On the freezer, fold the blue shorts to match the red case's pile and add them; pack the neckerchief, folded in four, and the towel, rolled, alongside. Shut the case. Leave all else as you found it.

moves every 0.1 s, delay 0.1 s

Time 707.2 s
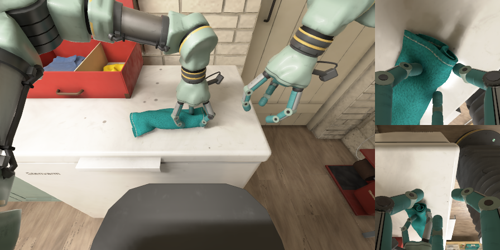C547 R544567327479598500452489413050t500467647i529517647m471517647e616515290 L501590339500600500589500454051t500534646i529483646m471483646e436513318 E500548

Lt500487496i485509494m515509494
L499499500t500494499i494503498m506503499
Lt500498501i498501501m502501501
Lt500503502i503498503m497498503
L499499500t500507503i508495504m492495504
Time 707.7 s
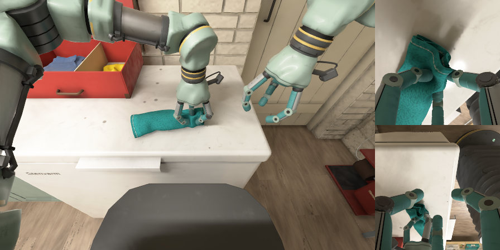C547 R544567327479598500452489413050t500467647i529517647m471517647e616515290 L501590340500600500589500454022t500521643i515491642m484491643e436514318 E500548

Lm493495503
Li507496503
Li503498501
L499498500t500498499i497502499m503502499
Lt500490496i487508494m513507495
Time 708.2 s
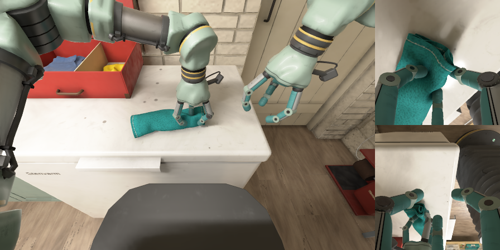C547 R544567327479598500452489413050t500467647i529517647m471517647e616515290 L501590340500600500589500454038t500527646i523486647m477487646e436514318 E500548

Lt500483493i479513489m521512489
Lt500482493i478513488m522512488
Lt500484494i481511489m519511489
hold
L499499500t500484492i480511487m521511487
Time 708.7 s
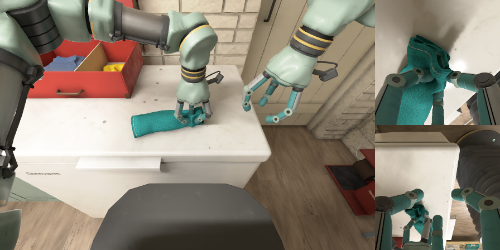C547 R544567327479598500452489413050t500467647i529517647m471517647e616515290 L501590340500600500589500454015t500517643i512493642m486494642e436514318 E500548

Lt500483491i478512486m523511486
Lt500482491i477513485m524512485
L499499500t500481490i477514484m526512484
Li476514483m526513483
L499499500t500480489i476514482m527513482
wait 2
Li475514482
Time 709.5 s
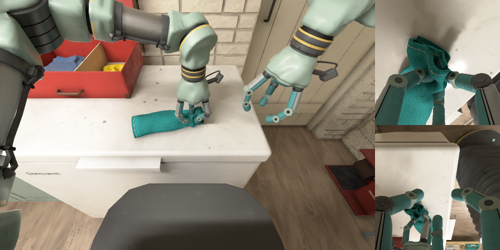C547 R544567327479598500452489413050t500467647i529517647m471517647e616515290 L501590341500600500589500454013t500515644i511494643m486495643e436514318 E500548

hold
hold
Lt500480488i475514481
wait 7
L500498499503500500500
L500497499507500499500
L500495497512500499500
L499493496516500498500
L500492495519500498500
L500492495520500498500m527512482
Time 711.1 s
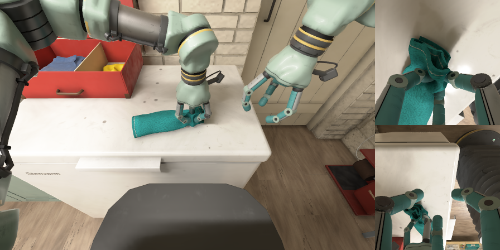C547 R544567327479598500452489413050t500467647i529517647m471517647e616515290 L501589341500599511589505454013t500515644i511494644m486495643e435511317 E500548

L500493494521500498500
L500494494522500498500
L500494493523500499500
L500495493523500499500
L500495493522500500500i474515480
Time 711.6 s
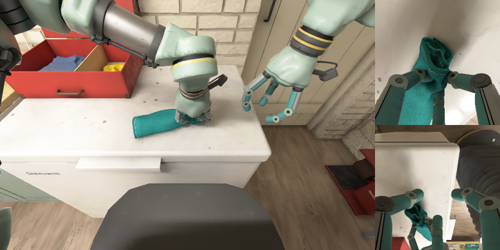C547 R544567327479598500452489413050t500467647i529517647m471517647e616515290 L501587340502592540589516457012t500515644i512493644m486495643e436504313 E500548

L500496492522500500500
L499496492521500500500
L500497492520500499500e530488491
L499497493517500499500i474515479
L500498494513500500500
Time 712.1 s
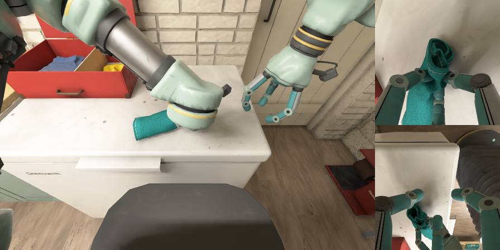C547 R544567327479598500452489413050t500467647i529517647m471517647e615515290 L501585338502575566589528464012t500514644i512493645m487495643e445498310 E500548

L499498496508500500500
Lm527512482
L498498499502500500500
hold
hold
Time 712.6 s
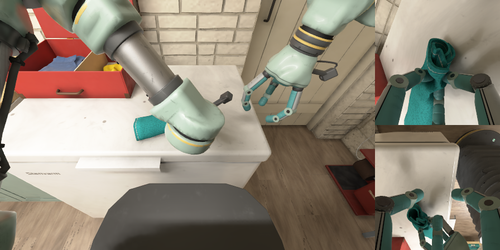C547 R544567327479598500452489413050t500467647i529517647m471517647e615515290 L501584337502567574589532468012t500514643i512494645m487495643e452496308 E500548

L500499499
L500499500
L500498502499499499500
L499498504497499499500
L499497506495499498500
L498497507494499498500
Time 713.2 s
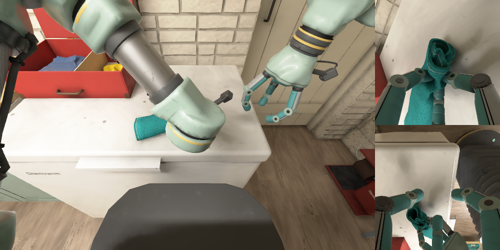C547 R544567327479598500452489413050t500467647i529517647m471517647e615515290 L502584338502568574589532468012t500514643i512494645m487495643e451496308 E500548

L498497508493498497500
L498497508493498498500
L498498508492498498500
L498498508491498498500
L498498509489497498500t500480489
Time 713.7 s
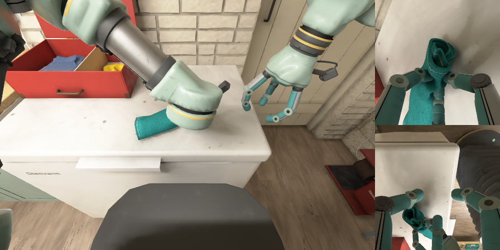C547 R544567327479598500452489413050t500467647i529517647m471517647e615515290 L501584341503575567591526467012t500514643i512494645m487495643e444498310 E500548

L498499509487497498500
L498499509484497499500
L498500508482497499500m527513481
L498500508481497499500t500480488i473515479
L498501507480497499500
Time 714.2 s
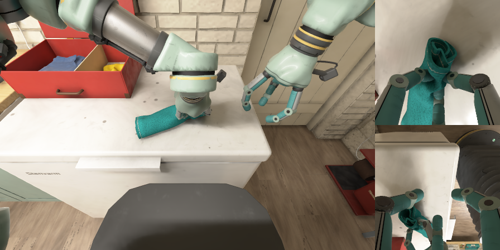C547 R544567327479598500452489413050t500467647i529517647m471517647e615515290 L501584345501586551593518467011t500514644i512494644m487495643e438501312 E500548

L498502507480497499500
L498503506479497499500
L498503505480497499500
L499502504480497499500
L499502504481498500500m528512481
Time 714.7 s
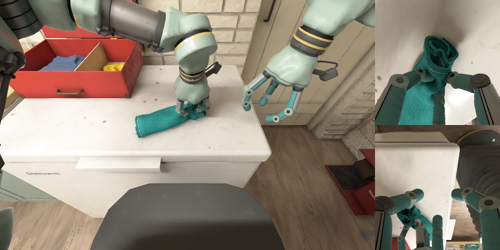C547 R544567327479598500452489413050t500467647i529517647m471517647e616515290 L500586347501597524594507468011t500514644i512495644m487496643e435507315 E500548

L499503503483498501500
L499503502486498501500
L499502500491498500500t500479487m528512480
L499500499495499500500
hold
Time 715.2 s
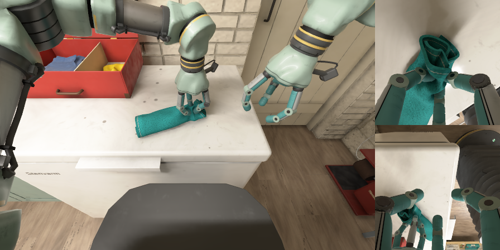C547 R544567327479598500452489413050t500467647i529517647m471517647e615515290 L500588348500600502595501469011t500515644i512495643m487496644e438512318 E500548

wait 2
Li474513481
Lt500485492i480509488m521508487
Lt500497498i495501498m507500497
Lt500506502i506495503m496494502
Lt500507502i507494503m495493502
Lt500506502i506494503m495493502
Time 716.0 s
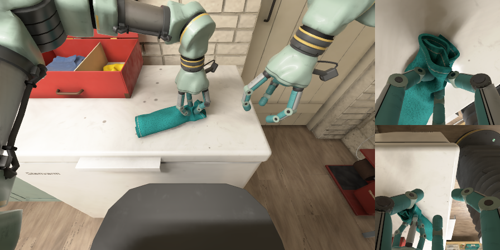C547 R544567327479598500452489413050t500467647i529517647m471517647e616515290 L500588348500600500595500470016t500517645i514494645m485494645e438513318 E500548

Lt500505501i505495501m495494501
Lt500502500i502498500m498498500
Lt500502500i502499500m498499500
Li501500500
Lt500503500i502499500m497499500
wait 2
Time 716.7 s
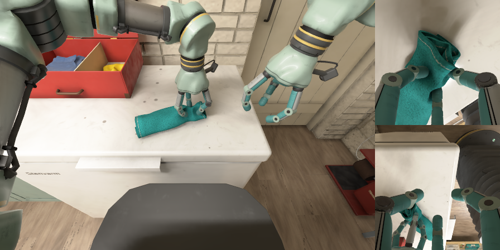C547 R544567327479598500452489413050t500467647i529517647m471517647e615515290 L500588348500600500595500470035t500526647i522487647m478487647e438513318 E500548

hold
Lt500502500i502499500m498499500
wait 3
Lt500503500i503498500m497499500
L499498499
Lm498499500
hold
Lt500502500i503499500m498498500
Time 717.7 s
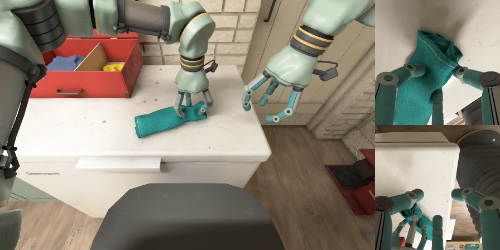C547 R544567327479598500452489413050t500467647i529517647m471517647e616515290 L500587348500600500595500470046t500531647i527484647m473485647e438513318 E500548

L499498499
Lt500503500i503498500m497498500
L499497499t500503500i503498500m497498500
Lt500503500m497498500
L499497499t500504500i503498500m496498500
L499497499
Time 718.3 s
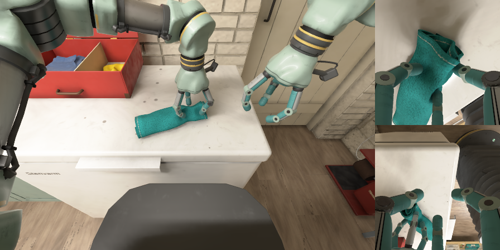C547 R544567327479598500452489413050t500467647i529517647m471517647e616515290 L500587348500600500595500470054t500535647i531482647m470483647e438512318 E500548

L499497499t500505500i504498500m496498500
L499496499m497498500
hold
hold
hold
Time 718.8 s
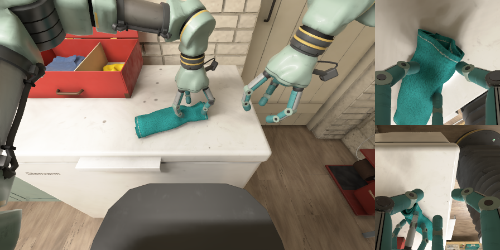C547 R544567327479598500452489413050t500467647i529517647m471517647e616515290 L500586348500600500595500470065t500541647i535480647m465480647e438512318 E500548

hold
hold
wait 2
L499496499500497500500
L499493499500493500500t500499500
L498489499500488500500
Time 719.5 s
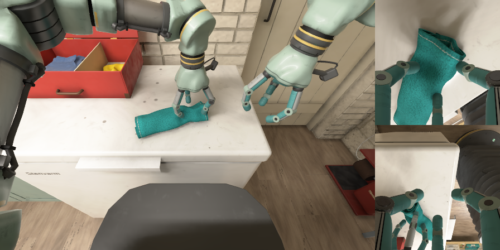C547 R544567327479598500452489413050t500467647i529517647m471517647e616515290 L500586348500600500596500471065t500541647i535480647m465480647e438512318 E500548

L498486498500484500500t500498499i498501499m501501500
L498485498500481500500t500499500i499500500
L498484499500479500500t500499500i498501500
L497486499500478500500i499500500
L497488499500477500500t500499500i499501500m501500500
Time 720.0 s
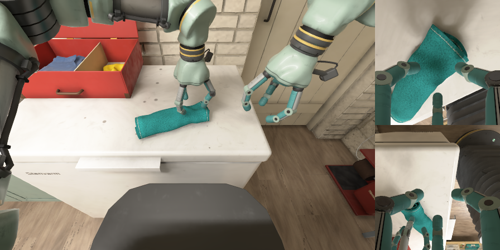C547 R544567327479598500452489413050t500467647i529517647m471517647e616515290 L500581348500600500600500495062t500539647i534481647m466480647e438509316 E500548

L496492498500477500500
L495493498500477500500t500499500i499501500
L494494498500478499500m501501500
L493495498500478499500t500499500
L492495497500478499500t500499500m501501500
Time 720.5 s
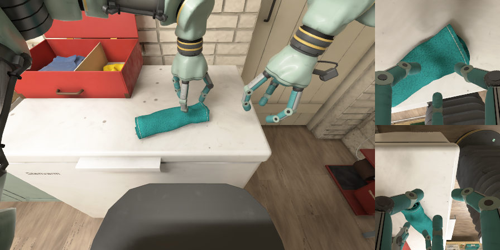C547 R544567327479598500452489413050t500467647i529517647m471517647e615515290 L498578348500600500596500527060t500538647i533481647m467481647e437507315 E500548

L491495496500477500500i499500500
L490495495500477500500t500499500m501501500
L489496495500477500500m501500500
L488496495500478500500t500496499i495503499m505503499
L487497495500478500500t500499500i499501500m501500500
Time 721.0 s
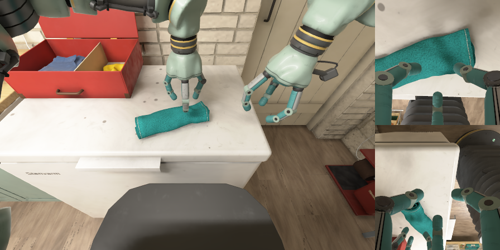C547 R544567327479598500452489413050t500467647i529517647m471517647e615515290 L495576346501600500582500557058t500537647i532481647m468482647e433506314 E500548

L487497495500478500500t500496499i495503499m505503499
L487497495500477500500t500499500i499500500m501500500
L487496494500477500500t500500501i501500500m500500501
L486496494500477500500t500501501i502499501m499499501
L486497494500478500500e489496495
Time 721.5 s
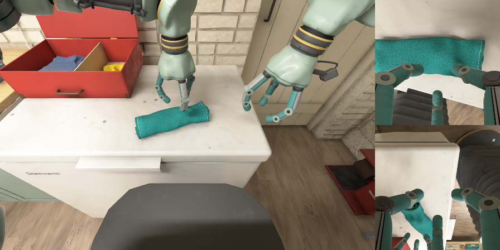C547 R544567327479598500452489413050t500467647i529517647m471517647e616515290 L490575345501600500560500580052t500535647i529483646m470483647e428504312 E500548

L486498494500478499500t500499500i500500501e489496495
R496499501 L486498494500478499500i499500500e489497496
R493499504500501499500t500501500i499500500m501499500 L487498495500477499500m501501500
R488500507500501498500 L487498495500477500500
R484501510500502498500i498499499 L487498495500477500500t500498499i498501499
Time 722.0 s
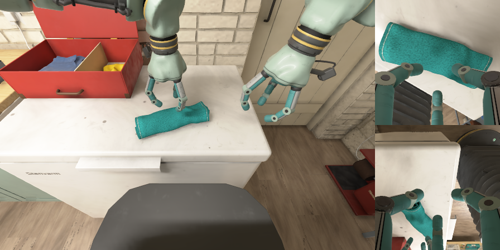C547 R543567328479598500451490413050t500467647i529517647m472516647e615514291 L485575343502600500531499595052t500534647i529483647m470483647e423503310 E500548

R482501512500502498500i499499500 L487498495500477500500t500499500i499501500
R480501513500503498500t500501500 L488499495499478500500t500498499i498501499m502501499
R479502514500503497500 L488499495499478500500t500499500i500501500m501500500
R479503514500503497500t500501500i498499500m501499500 L489499495499478499500i499501500m501501500
R479503514500503497500i499500500m501500500 L489500495500477499500t500496499i495503499m505503499
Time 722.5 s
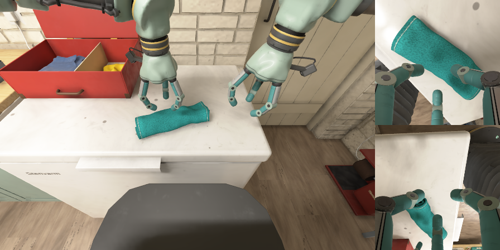C547 R536568333483599500448491415047t500469647i527516647m472516647e607513297 L480575341501600500499500600049t500532646i528484646m472484647e419502308 E500548

R479503513500502497500t500501500i498499499 L489500495500477499500t500500501i500499500m501500500
R479504513500502497500i500500499m501500500 L489500496500477500500t500500501i500500501
R479504513500502497500i499499500 L489500495499478500500t500501500i500500501m501500500
R479505513500503498500i501500500 L489501496499478500500i500500501m499500500
R479505512500503498500t500501500i500499500 L489502495499478500500t500499499m500501500
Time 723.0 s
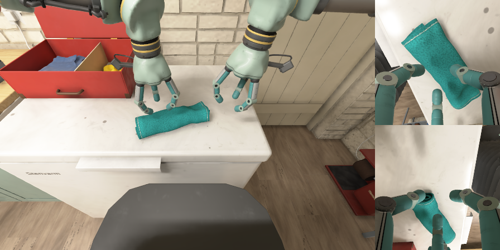C547 R527570339487599500445493417045t500470647i526515646m474516646e597511304 L476575340502600500467501594045t500531647i527485647m474485646e414502307 E500548

R479505512500503498500m501499500 L489502495500477500500t500499500i500500499
R479505511500503497500e472498513 L489502495500477500500t500501500i499501499
R479505511500504497500e471498513 L489502496500477499500t500497500i494503498m505502499
R479506511500504497500 L489502496499478499500t500499500i499501500m501500500
R479506511500504498500i499500500 L489503496499478500500t500496499i496503499m505502499
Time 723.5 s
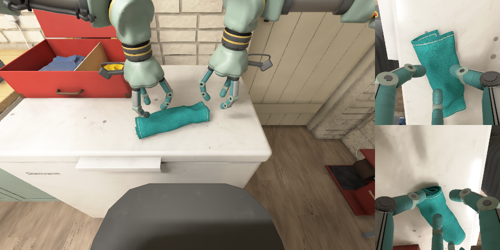C547 R519573345491600500441494420043t500471647i526514646m474515646e587510310 L471576338503600500439502579041t500530646i524486646m475486646e410502305 E500548

R480508511499504498500 L489503496499478500500t500501500i501499500m499500500
R480508511499503498500 L489503495500477500500t500500501i501499501m499500501
R480509510499503497500 L490503495500477500500t500501501i501499501m499500501
R480508509500503497500t500504499i496498499m504497499 L490503495500478500500t500497499i496503499m504502499
R482508508500504498500t500501500i500501500m501500500 L490503496500480500500t500499500i501500500m501500500e494501497
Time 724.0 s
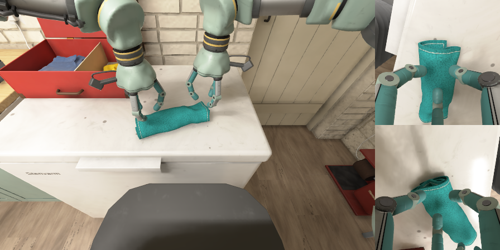C547 R511577349495600499436496423043t500471647i525514646m475515646e576512314 L467578337503600500417502555041t500529647i524486647m476486647e406503303 E500548

R485507507t500504499i495497499m505497499 L492503496500484500500i501500500m499499500e495500497
R489505505500502499500t500499501i501500501m499501501 L494502497500487500500
R493503503
Ri502501501
L500499499500499500500
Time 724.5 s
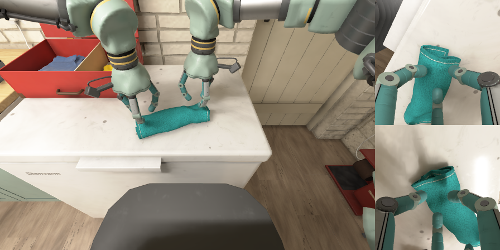C547 R505580352497600499434497425039t500472647i524513647m476514647e568513317 L464580336503600501407503537040t500528647i524486646m476486646e403503301 E500548

hold
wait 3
R502499498 L502499499
hold
hold
hold
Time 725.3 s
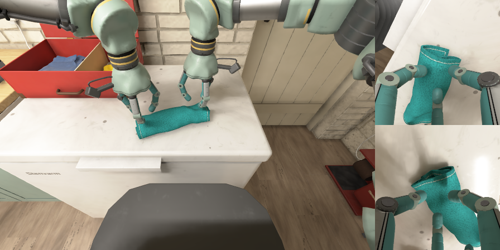C547 R505580352497600499434497425040t500472647i524514647m476514647e568513317 L464580336503600501407503537040t500528647i524486646m475486646e403503302 E500548

hold
R500500499500501500500 L501500498500499500500
R500503499 L501502498500498500500
R499506499500502500500 L501505498500496500500
R499509499500502500500 L501508499500495500500
R498511499500502500500 L501510499500494500500
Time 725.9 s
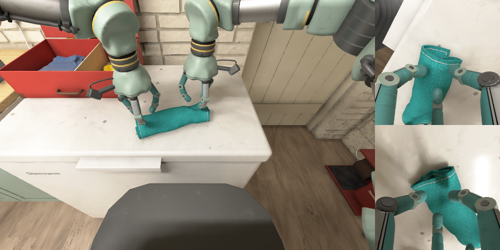C547 R505581352497600499433497426040t500472647i524514647m476514647e568514318 L465581336503600501406503535040t500528647i524486646m475486646e403503302 E500548

R498512499500502500500 L501511498500494500500
R498512499500503500500 L501511498500494500500
R499512499 L501512498500494500500
R499512499500503500500 L501511498500494500500
R499511499 L501510498500494500500
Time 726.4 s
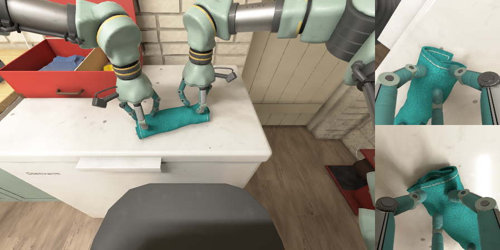C547 R504586352497600499430497428040t500472647i524514647m476514647e568517319 L465586336503600501404503526040t500528647i524486646m475486646e403506304 E500548

R499509499501502500500 L501508498500495500500
R499507499 L501507499500496500500
R499504499500501500500
R500502499500501500500
Ri502501500
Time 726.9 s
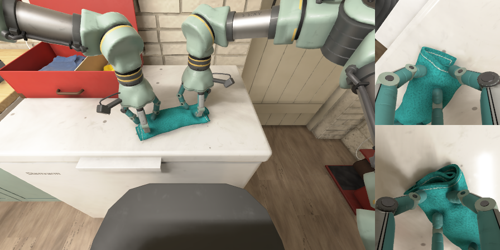C547 R504590352497600499429497430039t500472647i523514646m476514647e567519320 L465589335503600501402503521040t500528647i524486646m476486646e404508305 E500548

R501500499 L500499499
Rt500500499i503501500m500500499
Ri503501501
Lm500501501
Rt500503499i498499500m503498499 Lt500497499i496502499m503502499
Rt500511497i487493495m513492495 Lt500490496i488507495m512507495
Rt500519493i478487489m523487489 Lt500483493i480511490m520511490
Rt500520491i476486486m525486486 Lt500485494i482510491m518511491
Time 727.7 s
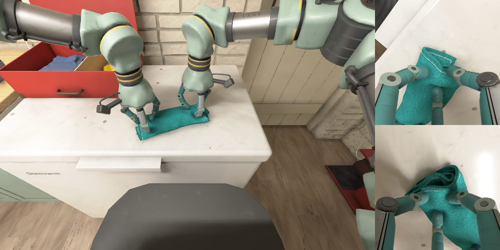C547 R504590352497600499428497430026t500478645i518511644m482510644e567519320 L465589335503600501402503520027t500522644i518490644m481489644e403508305 E500548

Rt500516493i481489489m519489489 Lt500486494i483509491m517510491
Rt500507498i489494495m510495496 Lt500489496i488507494m513507494
Ri490495496m509495497 Lt500486494i485510491m517509491
Rt500506498i490495496m508496497 Li485509492m516508491
Rt500510496i487493493m512493494 Lt500482490i480512487m521511486
Rt500509496i487493493m512494494 Li481512487
R501500499t500516492i480489487m519490488 L500500499t500481489i479513485m523512485
Lt500480489
Rt500518489i477487483m522488484 Lm523512484
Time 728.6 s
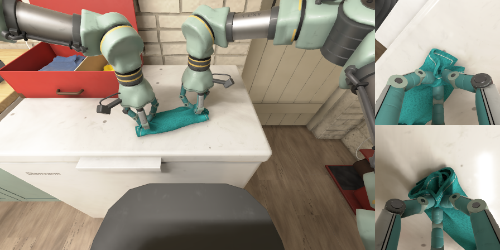C547 R504590352497600499428497430007t500488643i511506643m491505642e567519320 L465589335503600501402503521010t500515644i509494642m488495642e403508305 E500548

Rt500519489i476487482m523487483 Li479513484
Lm524512484
Ri476486482 Lt500480488
hold
Li478514484m524513483
Rt500519488
R500500499m523486482
Lt500479488i478514483
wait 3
R501498499 L500498499
R501495499 L500495499
R501491499 L500491499
R501487499 L501488499
R501485499 L501485498
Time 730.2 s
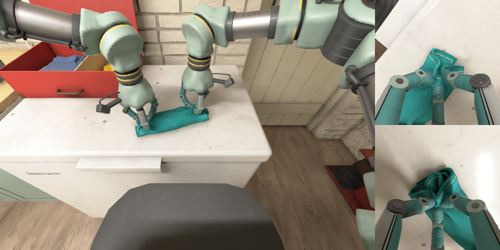C547 R504589352497600499428497430006t500488644i510506643m491505642e567519320 L465589335503600501402503521009t500515644i509494642m488495643e403507305 E500548

R500482499 L501483498
R500481499 L501481498
R500480499 L500480499
R501484499 L500483499
R501489499
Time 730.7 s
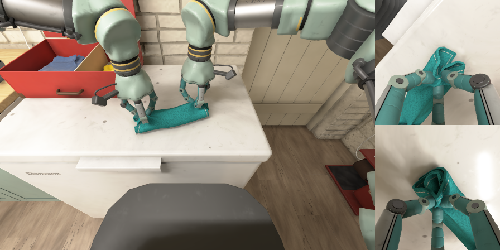C547 R504583352497600499428497430006t500488644i510506643m491505642e567515318 L465582335503600501402503520009t500514644i509494642m488495642e403504303 E500548

hold
hold
hold
R501496499 L501496501501501500500
R502493500501501501500 L501493504501502500500
R504488501501503501500 L501489508501504500500
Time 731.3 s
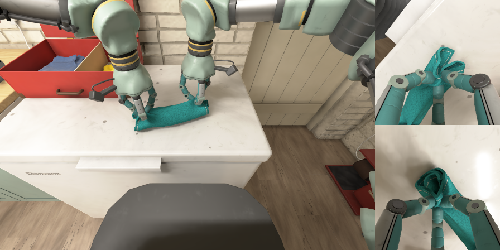C547 R504580352497600499428497430006t500488644i510506643m491505642e567514318 L465580335503600501402503521009t500514644i509494642m488495642e403503302 E500548

R505485502501504501500 L502486511501506500500m525512483
R506482504501505501500 L502484514502508500500
R506481504501505501500 L502482515502508499500
R505480505502505501500 L502482516502509499500i478514483
R505480505502505501500 L502481516502508500500
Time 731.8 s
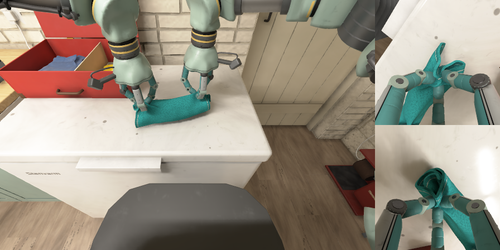C547 R505575354495600501425497434006t500488644i510506643m492505642e568511316 L465575340504600503404503529009t500514644i508494642m488495643e405502302 E500548

R504480506502504501500 L502481517503507500500
R504481506502503501500 L502481517
R504481506503501501500 L502481517503502500500
R503482507 L502482517503500501500
R503482508503500500500 L501483516503500501500
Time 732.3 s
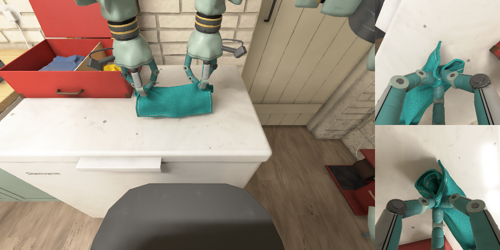C547 R507567357494600504422498438006t500488644i510506643m492505642e568508314 L466567348505600505407502537009t500514644i508494642m488496643e408500302 E500548

R502484508503500500500 L501484515503500501500
R501486506 L500486512503500500500t500479487
R501489505502500500500 L501489509
L500493505
hold
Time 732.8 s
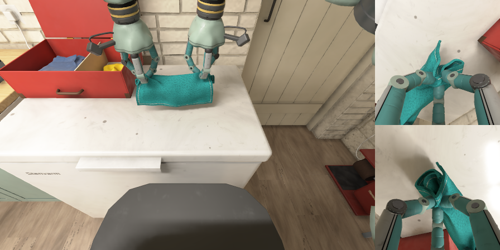C547 R507562360494600507422500438006t500488644i510506643m492505642e567505313 L466562354504600509407500537009t500514644i508494642m488496643e411498302 E500548

hold
hold
hold
hold
hold
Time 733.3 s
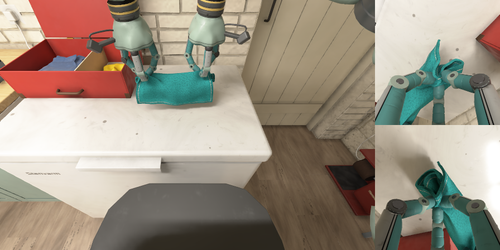C547 R507561361494599508422500438006t500488644i510506643m492505642e567505313 L466561355504599509407500537009t500514644i508494642m488496643e412497302 E500548

hold
hold
hold
hold
hold
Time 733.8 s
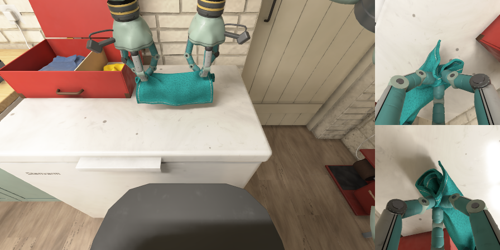C547 R507561361494599508422500438006t500488644i510506643m492505642e567505313 L466561355504599509407500537009t500514644i508494642m488496643e412497302 E500548

R501501496500501500500 L501501498
R502504493 L502504497500501500500
R504508489500502500500 L503508495500502500500
R505511488500503500500 L504511495500503500500
R505513488499504500500 L504513495500504500500
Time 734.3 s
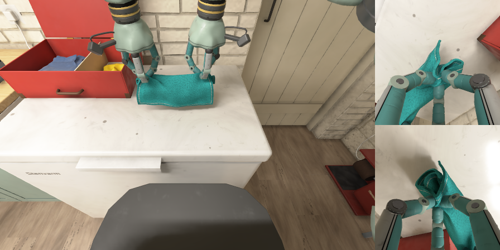C547 R508562359494600508421500439006t500488644i510506643m492505642e568505313 L467562355504599509407500538009t500514644i508494642m488496643e411498302 E500548

R505514489499504500500 L504514495499504500500
R505515490499504500500i475486481 L504514496499505500500
R505514492499504500500 L503514497499504500500
R504514495500504500500 L503514498500504500500
R503513497500504500500 L503513499500504500500
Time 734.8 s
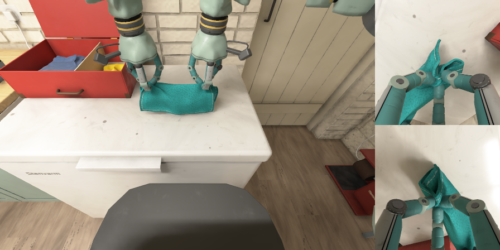C547 R510568356494600507418499443006t500488644i510505643m492505642e573508313 L468568353505600508410501543009t500514644i508494642m488496643e411501304 E500548

R503513499503504500500 L502512501503504501500
R503512502506503500500 L502512504506503501500e502503503
R503511506508503500500 L502511508508503501500
R502510509509503501500 L501510512510502500500m526512482
R501509512510503501500 L501509514510502500500
